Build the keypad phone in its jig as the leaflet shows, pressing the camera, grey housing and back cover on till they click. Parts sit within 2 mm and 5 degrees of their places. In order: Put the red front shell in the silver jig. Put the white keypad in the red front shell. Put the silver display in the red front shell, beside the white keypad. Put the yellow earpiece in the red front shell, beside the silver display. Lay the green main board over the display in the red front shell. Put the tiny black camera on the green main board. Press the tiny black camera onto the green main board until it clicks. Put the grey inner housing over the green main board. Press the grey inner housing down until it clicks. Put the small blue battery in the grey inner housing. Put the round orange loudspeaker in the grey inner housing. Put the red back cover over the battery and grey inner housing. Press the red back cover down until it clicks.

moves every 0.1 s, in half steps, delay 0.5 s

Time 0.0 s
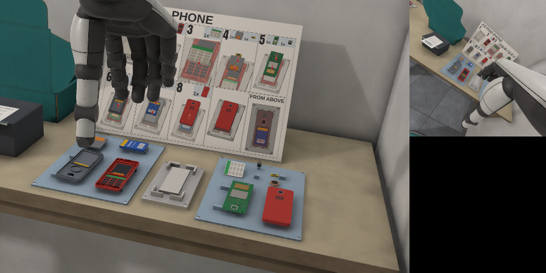C525 R475568407500600499517501599136t521485675i530648677m506649678r482650673l460647646e437489279

hold
Ri499500500m500497500
Ri497500500m500473498r500485502l500497502
Ri494500500m501438479r501441491l502469509
Ri493500499m502424446r502417458l509424494
Rm503446440r503431425l510414454
Rm502478458r502469435l506447436
Rl501487452
R500500500m500498491r501500492l499502479
Rm500500493r501500497l501500495
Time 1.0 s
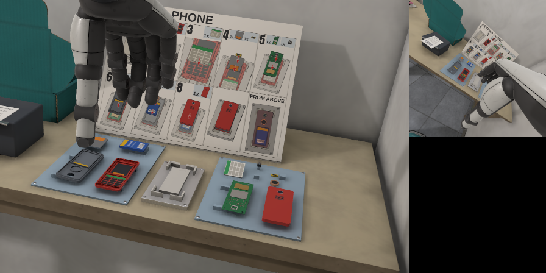C525 R475568407500600499517501599118t521485675i525648677m506599665r483606670l462625654e437489279

Rm500500495l501500497 B505500500
Rl501500497 B517499500
B533499500
B546498501
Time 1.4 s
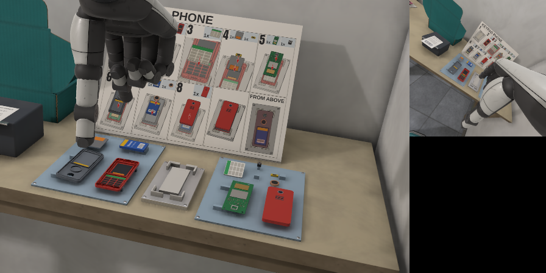C525 R475568407500600499517500599097t521484675i522643678m509562612r485557597l469554593e437489279

B552498501
B549498500
B540498500
B528499500
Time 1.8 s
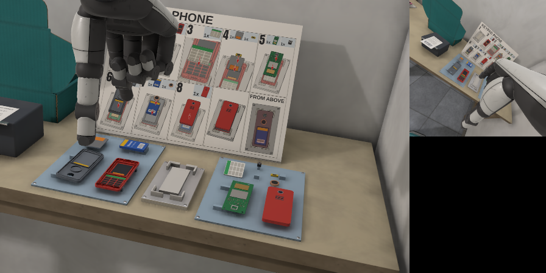C525 R475567411501600500517500599097t521484675i522643678m509562605r486557594l469555586e438489285

B511500500
hold
hold
hold
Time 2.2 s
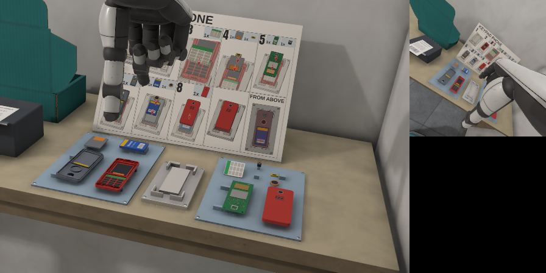C525 R480568433500600499516501599097t521484675i522643678m509562605r486557594l470555585e443489306

hold
hold
hold
hold
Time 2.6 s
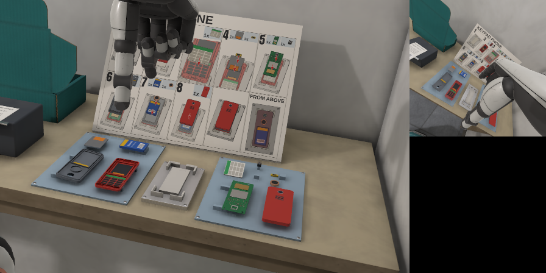C525 R481568437500600499516501599097t521484675i522643678m509562605r486557594l470555585e443489309

R500502500
R500514500e500514500
R502530499e500532500
R501544497e500542500
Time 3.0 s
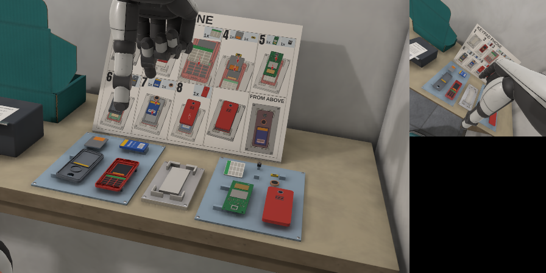C525 R481568438500600499516501599097t521484675i522643678m509562605r486557594l470555585e443489309

R500550500e500540500
R500548500e501540502
R499542498e500540500
R501536497e499540498
R502538499e500540500
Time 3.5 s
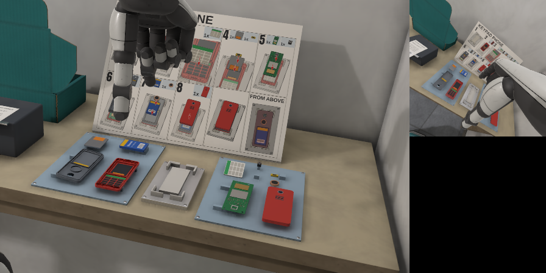C525 R481574438500600499516501599097t521484675i522643678m509562605r486557594l470555585e443494309

R500538500e500540500
R500538500e500540500
R500532500e499540498
R502520499e499534498
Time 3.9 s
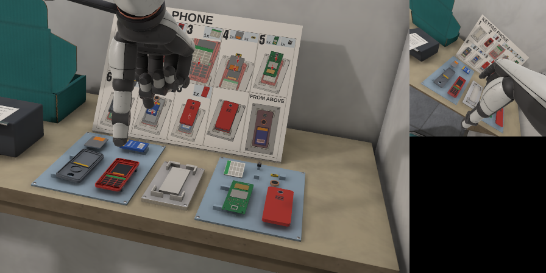C525 R481583438500600499516501599097t521484675i522643678m509562605r486557594l470555585e443501309

hold
hold
R500498500
hold
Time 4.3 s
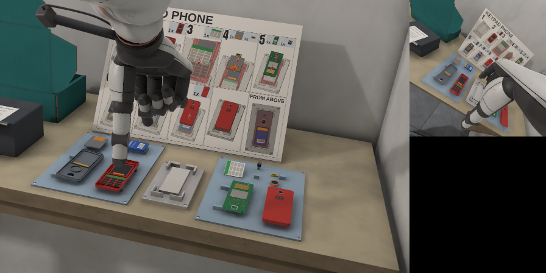C525 R481592438500600499516501599097t521484675i522643678m509562605r486557594l470555585e443510309

hold
R500502500500494500500t500505501i500497500
R499504503500490500500t500510501i500491500
R500504504500488500500t500514501i500492499
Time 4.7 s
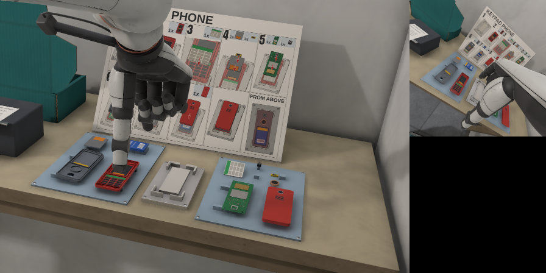C525 R481593438500600499516501599097t521484675i522643678m509562605r486557594l470555585e443514309

R500504504500486500500t500513500i500494498
R498506505501480502500t500512500i500493499
R495508509501472502500t500512500i500488500
R496510511501468502500t500513500i500486500
R497512512501468502500t500512500i500487499
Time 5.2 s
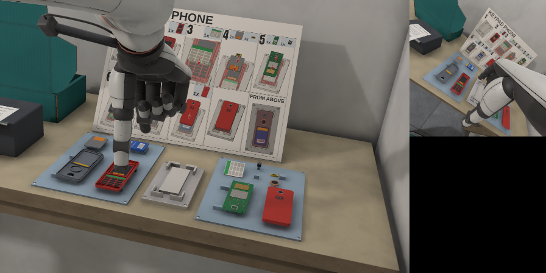C525 R481594438500600499511501599085t522492676i522635680m509562605r486557594l470555585e444514311

R497512512500468500500t500510499i499487491
R496512511498464501500t500509494i500488484
R496510511499464503500t500510487i500494490
R497512512501464502500t500508485i501497491
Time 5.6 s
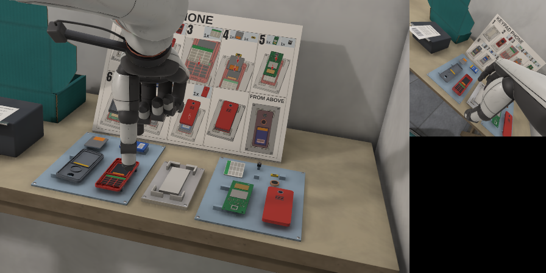C525 R480595440500600500493500600063t522508677i522623678m509562605r486557594l470555585e445513316

R497512512501466502500t500503492i501498494
R495512512499464503500t501504492i500501501
R495512512499464503500t502504493i501497496
R496512511500464500500t501502496i500499498
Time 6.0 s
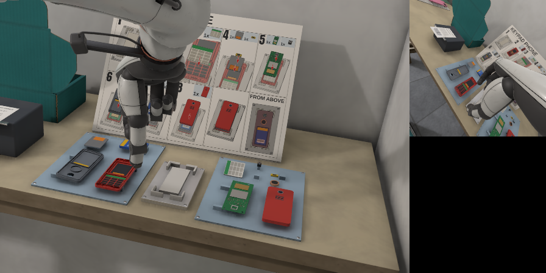C525 R479598443500600499468501595039t522523673i522605665m509562605r486557594l470555585e449512325

R497512512500464500500t501499499
R496512511499466503500
R495512512499466503500t499499500
R496512511499466503500
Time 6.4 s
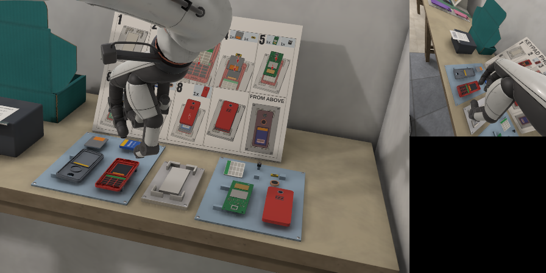C525 R478600446499600499443500582031t523530659i522604662m509562605r486557594l470555585e454512335

R495512513500466500500
R496514511500468500500
R496516511498470501500
R496520511499474503500
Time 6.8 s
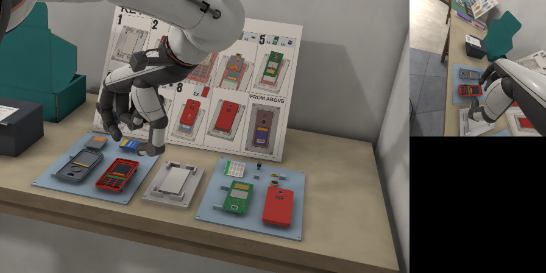C525 R477603448499600499423500564030t524531656i523602658m509562605r486557594l470555585e460514345

R496520511499474503500
R497518508500478500500
R496516506500486500500
R497514504500492500500
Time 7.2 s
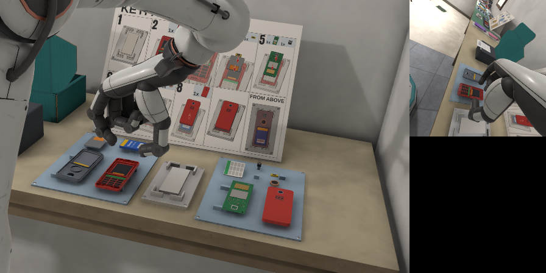C525 R476606451499600499409499542030t522530656i523602658m509562605r486557594l470555585e464517354

R499514503500496500500
R499512503500496500500
R498508501
R500504500
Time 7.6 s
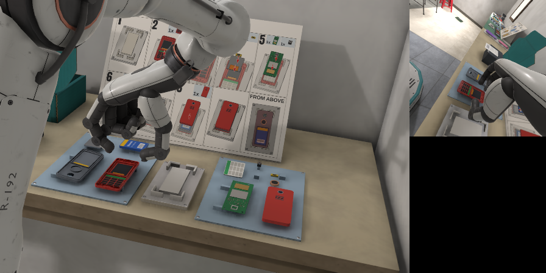C525 R475611454498600499403499525030t522530656i523602658m509562605r486557594l470555585e467520362

R499502498
R500500500500498500500
R499500498
hold
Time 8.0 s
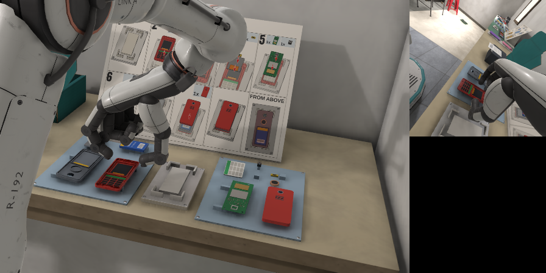C525 R475613455498600499402499521030t522530656i523602658m509562605r486557594l470555585e467521364

hold
hold
hold
hold
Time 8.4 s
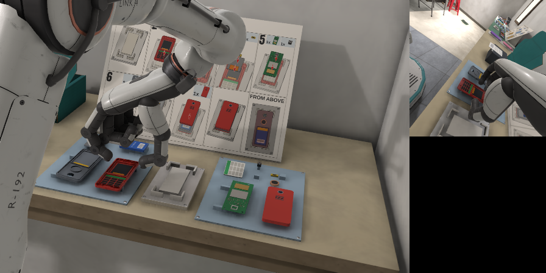C525 R475614455498600498402499520030t522530656i523602658m509562605r486557594l470555585e468522364

hold
R501496497
R500496496
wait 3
R490510498
R483520497503500501500
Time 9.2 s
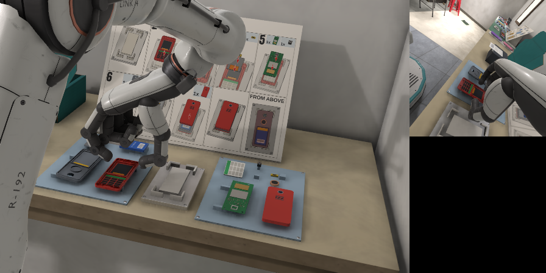C525 R475614455498600498402499520030t522530656i523602658m509562605r486557594l470555585e467522364

R481524498
R488520497
R493516499502500499500
R499508498
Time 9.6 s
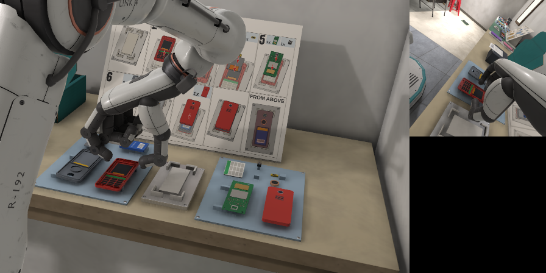C525 R474615455498600498402499520030t522530656i523602658m509562605r486557594l470555585e467522364

hold
hold
hold
Rt501505498i501495498
